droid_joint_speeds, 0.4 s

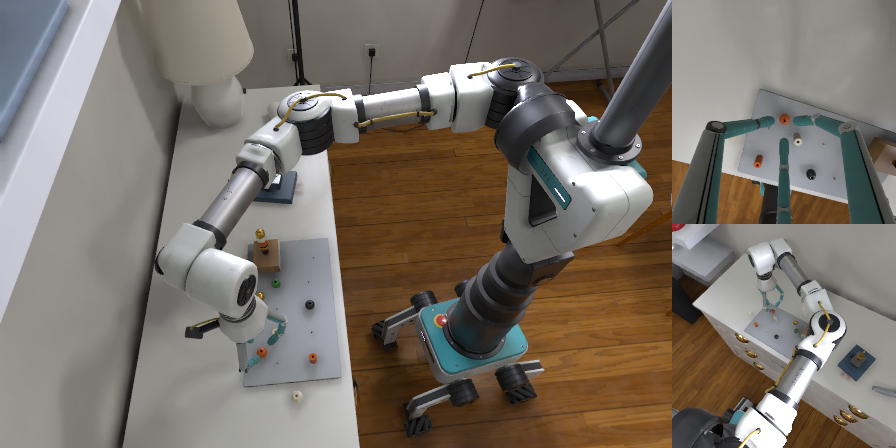R joints 91 14 -84 67 -97 93 -15, 622 40 863, 0 0 -100, -37 -93 0, 33, tips 0 -23 200, 20 11 199, -20 12 199. Torso joints 280. Camera 533 337 1689, -14 -54 -83, -96 26 -1

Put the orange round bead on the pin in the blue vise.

[-0.10, -0.01, -0.05, -0.03, -0.06, -0.11, -0.02, 0.83, 0.000, 0.001, -0.001, -0.003, 0.000, 0.001, 0.003, -0.004, 0.000, 0.000]
